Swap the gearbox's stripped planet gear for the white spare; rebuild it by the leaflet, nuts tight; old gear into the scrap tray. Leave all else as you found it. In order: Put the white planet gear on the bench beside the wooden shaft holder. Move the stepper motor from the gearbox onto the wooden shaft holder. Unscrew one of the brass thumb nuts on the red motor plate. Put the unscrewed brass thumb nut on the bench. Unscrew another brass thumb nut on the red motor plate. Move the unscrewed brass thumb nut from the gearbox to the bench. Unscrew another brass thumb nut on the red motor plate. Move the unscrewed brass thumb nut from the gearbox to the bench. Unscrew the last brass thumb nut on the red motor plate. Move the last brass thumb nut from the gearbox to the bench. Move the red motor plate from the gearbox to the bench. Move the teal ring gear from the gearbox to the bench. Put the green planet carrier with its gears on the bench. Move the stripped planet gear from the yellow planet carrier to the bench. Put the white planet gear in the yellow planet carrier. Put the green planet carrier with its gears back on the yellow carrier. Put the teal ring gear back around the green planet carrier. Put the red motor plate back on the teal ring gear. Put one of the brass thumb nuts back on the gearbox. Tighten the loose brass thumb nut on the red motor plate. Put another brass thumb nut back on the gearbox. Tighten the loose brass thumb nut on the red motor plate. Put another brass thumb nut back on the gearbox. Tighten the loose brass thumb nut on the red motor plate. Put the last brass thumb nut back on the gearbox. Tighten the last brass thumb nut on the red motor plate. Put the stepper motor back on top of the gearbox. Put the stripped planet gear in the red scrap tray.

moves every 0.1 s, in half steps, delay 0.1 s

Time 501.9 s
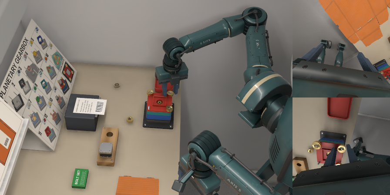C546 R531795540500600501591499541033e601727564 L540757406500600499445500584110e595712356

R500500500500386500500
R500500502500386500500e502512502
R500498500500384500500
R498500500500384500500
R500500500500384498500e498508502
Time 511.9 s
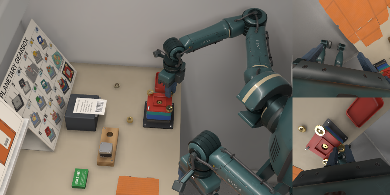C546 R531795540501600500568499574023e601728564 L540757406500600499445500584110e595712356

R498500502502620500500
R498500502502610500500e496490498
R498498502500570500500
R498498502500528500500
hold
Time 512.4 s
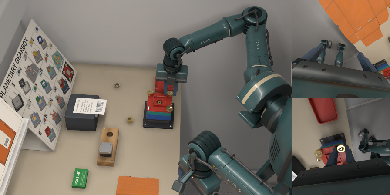C546 R531795540501600500599499489023e601726564 L540757406500600499445500584110e595712356

hold
R498498502500504500511
hold
R500500500
hold
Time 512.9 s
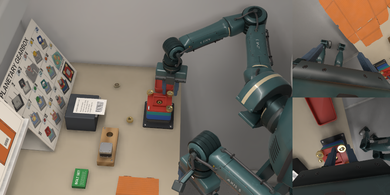C546 R531795540501600500599499485034e601726564 L540757406500600499445500584110e595712356

R500498500500498500500
R496486498500486500500
R490476494500470500500
R471482485500442500503e468512504
R451492476500414500500e444520505
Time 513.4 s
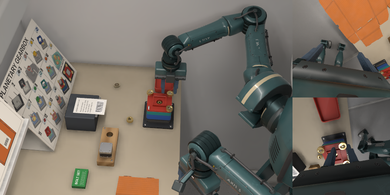C546 R529791540501600501600499501035e600726564 L540757406500600499445500584110e595712356

R434498469500400500500e426522502
R426502465500396500500e416522496
R426508467500396500500e418522492
R428516467500396500500e421524488
R434534469500396500500
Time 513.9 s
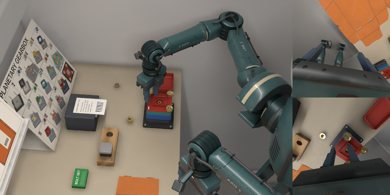C546 R511792531501600501559499581037e580732564 L540757406500600499446500584110e595712356

R441550473498396502500
R445558477498398502500
R449556478500404502500
R461544482500424502500
R473528487500448500500
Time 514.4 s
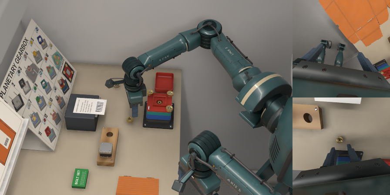C546 R496805524501600501471500596037e563737558 L540757406500600499445500584110e595712356

R488514495500474500500
hold
R500500502500500502500
hold
R500502500
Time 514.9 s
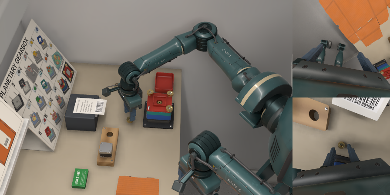C546 R494808524500600501455499589037e559738557 L540757406500600499445500584110e595712356

R500512500
R500524502
R500530502
R500528500
R500516500
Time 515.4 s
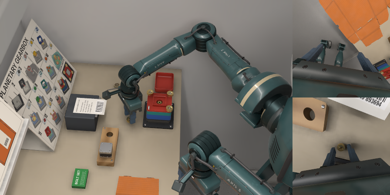C546 R494813524500600501455499589037e558739556 L540757406500600499445500584110e595712356

R500506500
hold
R500500500500500500476
hold
hold
hold
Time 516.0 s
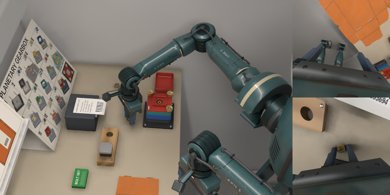C546 R494814524500600501455499589028e558739556 L540757406500600499445500584110e595712356

hold
hold
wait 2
R502486500500482500500
R506472500500460500500
R512464499500430500500
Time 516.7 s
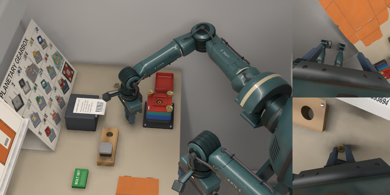C546 R494813524500600501451499587023e558739556 L540757406500600499445500584110e595712356

R516462499500404500500e521496511
R518462499500390500500e523496511
R518464499500388500500e516496507
R520464499500386498500e516496507
R518464499500386498500e516498507
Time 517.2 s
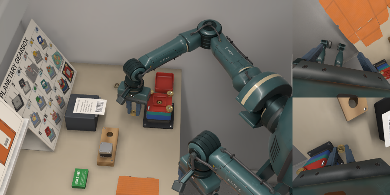C546 R498803524499600501402499519023e563737559 L540757406500600499445500584110e595712356

R518464499500386500500
R520464499500386500500
R522466499500386498500
R524470499500386498500
R530478497500386500500e524500509
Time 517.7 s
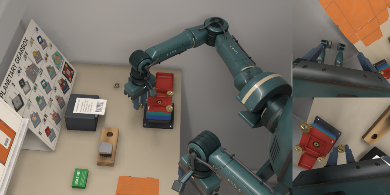C546 R503794523500600501435501424023e568735561 L540757406500600499445500584110e595712356

R534486498500394500500
R530496499500414500500
R522502499500440498500
R510502500500470498500
hold
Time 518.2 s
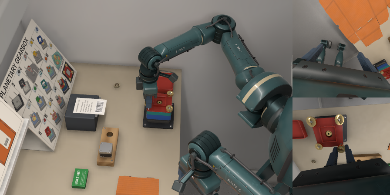C546 R511791523500600501515501401023e574734562 L540757406500600499445500584110e595712356

R500500500
hold
R500500500500498500500
R500506500500496500500
R500510500500494500500
R500512500500494502500
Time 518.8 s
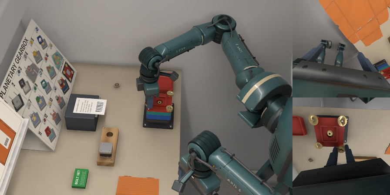C546 R511791523500600501520501402023e574734562 L540757406500600499445500584110e595712356

R500510500
R500506500500500500500
hold
hold
hold
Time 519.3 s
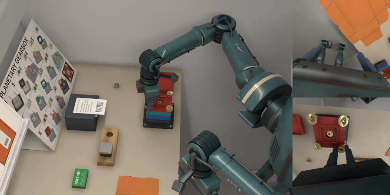C546 R511793523500600501523501403023e574734562 L540757406500600499445500584110e595712356

R500506500
R500512500
R500510500
hold
hold
R500504500500546500500
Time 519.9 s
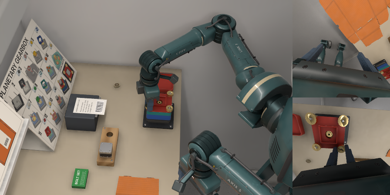C546 R511794523500600501523501403023e574734562 L540757406500600499445500584110e595712356

R500504500500594500500e500502500
R500504500500614500500
R500504500500614500500
R502504500500616500500e500502500
R502504500500616500500
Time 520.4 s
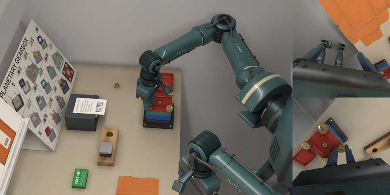C546 R511794523500600501441500419023e574734562 L540757406500600499445500584110e595712356

R500504500500616500500
R500504500500614500500
R502504500500614500500e500502500
R502504500500614500500
R502504500500616500500
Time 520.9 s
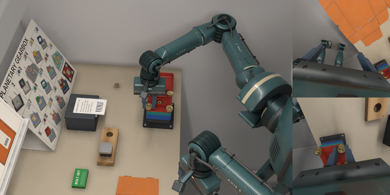C546 R511795523500600501401500512023e575733562 L540757406500600499445500584110e595712356

R502504500500616500500
R502504500500616500500e500504500
R502504500500614500500
R502504500500614500500
R502504500500616500500
